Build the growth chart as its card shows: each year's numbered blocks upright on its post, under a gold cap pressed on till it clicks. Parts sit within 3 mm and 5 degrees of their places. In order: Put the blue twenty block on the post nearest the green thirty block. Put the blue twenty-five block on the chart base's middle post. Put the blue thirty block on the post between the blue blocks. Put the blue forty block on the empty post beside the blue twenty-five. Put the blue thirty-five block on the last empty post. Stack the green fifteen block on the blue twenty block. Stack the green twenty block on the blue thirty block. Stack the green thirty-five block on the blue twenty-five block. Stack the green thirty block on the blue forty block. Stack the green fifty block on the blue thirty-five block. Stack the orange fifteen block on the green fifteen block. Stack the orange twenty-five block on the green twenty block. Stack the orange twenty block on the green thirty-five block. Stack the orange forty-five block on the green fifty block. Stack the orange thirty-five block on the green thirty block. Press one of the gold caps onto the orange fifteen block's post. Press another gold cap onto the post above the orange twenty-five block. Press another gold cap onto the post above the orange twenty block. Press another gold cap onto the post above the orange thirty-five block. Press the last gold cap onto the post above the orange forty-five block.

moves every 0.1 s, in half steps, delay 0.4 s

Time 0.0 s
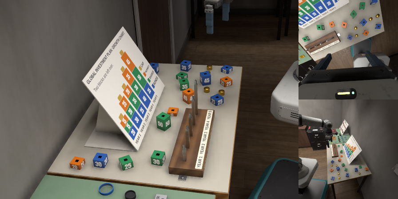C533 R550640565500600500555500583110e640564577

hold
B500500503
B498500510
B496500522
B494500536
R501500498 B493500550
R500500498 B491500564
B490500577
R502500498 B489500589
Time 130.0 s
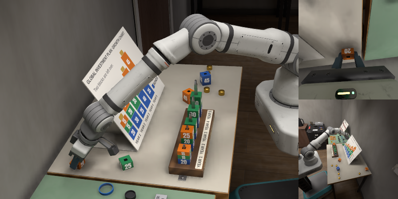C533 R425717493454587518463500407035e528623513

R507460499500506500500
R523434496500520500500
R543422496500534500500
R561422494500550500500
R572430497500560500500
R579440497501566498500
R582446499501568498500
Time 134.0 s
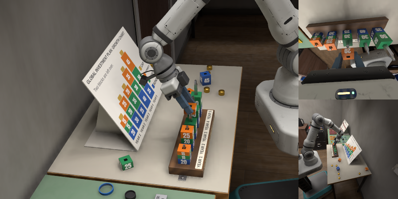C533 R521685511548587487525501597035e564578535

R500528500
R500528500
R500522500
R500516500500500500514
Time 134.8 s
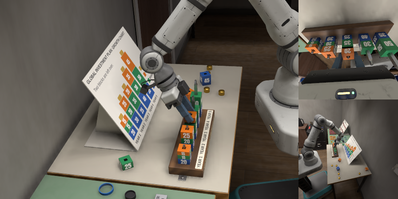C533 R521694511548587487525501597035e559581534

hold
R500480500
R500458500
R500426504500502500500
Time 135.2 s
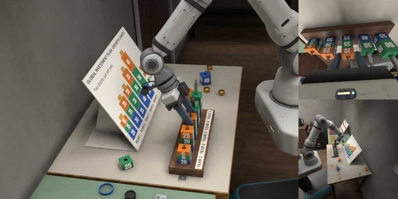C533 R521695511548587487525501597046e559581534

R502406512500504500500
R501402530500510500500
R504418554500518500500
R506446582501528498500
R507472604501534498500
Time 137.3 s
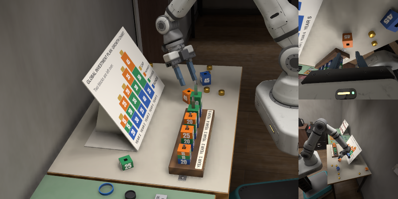C533 R524699574528587458583501556046e564580571

R500520500
R500540500
R500554500
R499550502
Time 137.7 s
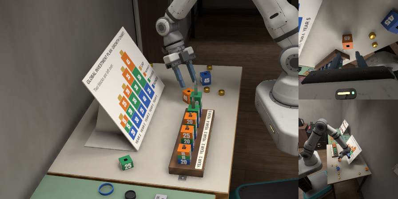C533 R524700574528587459582501557046e564581571

R502538501
R500522500
R500510500
hold
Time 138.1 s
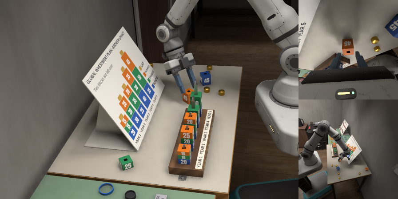C533 R524708574528587458582501557046e560584573

hold
R500498500500500500460
R500498500500500500460
R500500500500500500460
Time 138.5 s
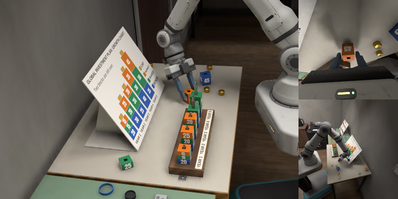C533 R524712574528587459582501557046e556586575

R500500500500500500463
hold
hold
hold
hold
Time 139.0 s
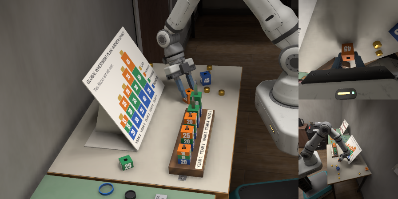C533 R524712574528587459582501557036e557586575

R500480500
R501454498500498500500
R502416494500496500500
R503388488500492500500
R503372476500486500500
R507368462500476500500
R508376443499466497500
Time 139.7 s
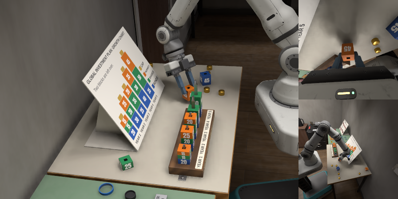C533 R524706574528587459582501557036e559584574

R510386428499456497500
R513408410499444497500
R513430399498436499500
R512462401498440499500
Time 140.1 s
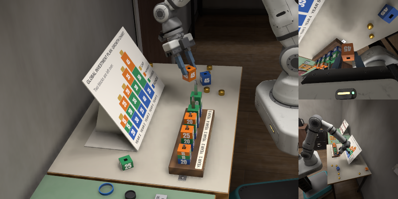C533 R525681568532587463575501567036e572574565

R510490418498450499500
R508512449498466499500
R503522476498482499500
R501520492
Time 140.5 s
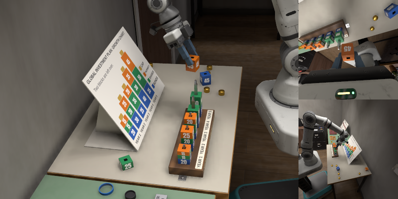C533 R528664550544587478544500590036e581569553

R499514497
hold
hold
hold
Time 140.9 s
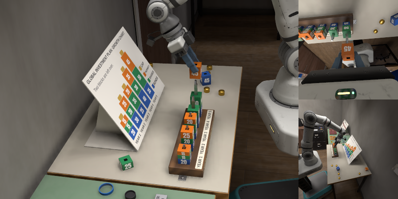C533 R529667541548587487524501597036e581569548

R499504502
R499508502
R500514500
R500516500
R500520500
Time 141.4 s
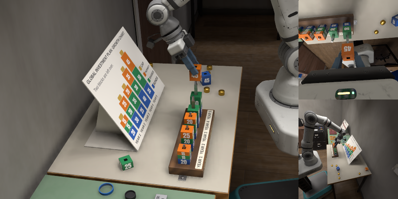C533 R529668541548587487524501597036e580570548

R502526501
R502538501
R500546500
R500544500
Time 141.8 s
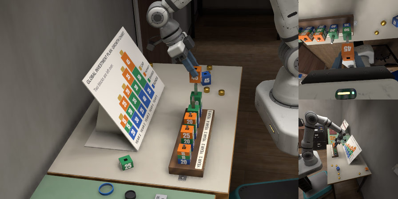C533 R529670541548587487524501597036e579570548

R500538500
R500526500
R500516500500500500515
R500506500500500500510
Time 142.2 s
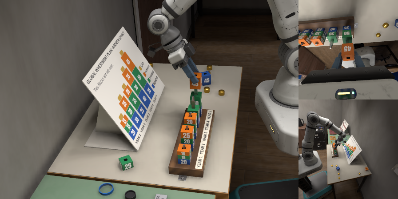C533 R529677541548587487524501597036e575572548

hold
hold
hold
hold
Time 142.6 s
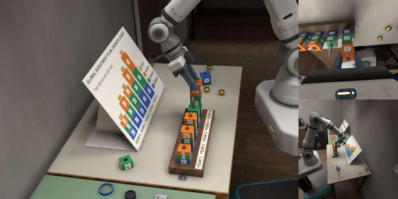C533 R529683541548587487524501597036e571573548

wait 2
R500480500
R500458500
R500434504500504500500
R502424516500510500500
R501428541500526500500
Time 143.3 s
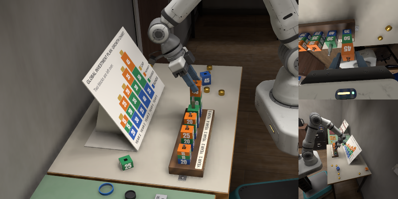C533 R529683541548587487524501597046e571573548

R501442567500544500500
R496462589500560500500
R491478602501568498500
R485490606501572498500
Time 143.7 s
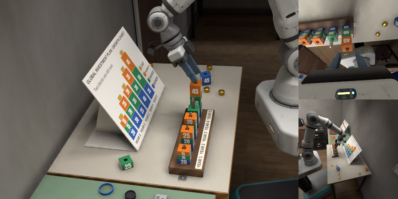C533 R529672542548587486527501596046e578570548

R479498606501574498500
R473502603500574500500
R470508600500574500500
R462512599502572501500
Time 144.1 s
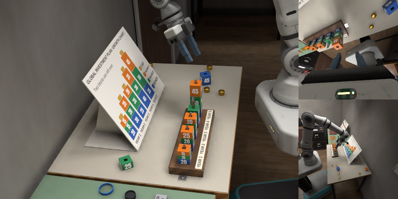C533 R528663558539587469560501580046e583569555

R456514597502572501500
R451516594502572501500
R449520594500574500500
R444524590500574500500
